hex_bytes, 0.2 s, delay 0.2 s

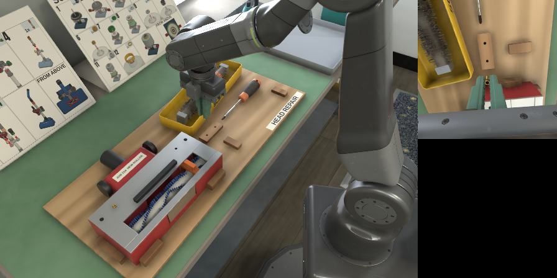R -34 620 664, 0 100 0, 78 0 -63, 8. Base. Camera 1600, -3 74 67, 100 3 0

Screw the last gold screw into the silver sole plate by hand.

6CC7678097FA803313FFF800800800
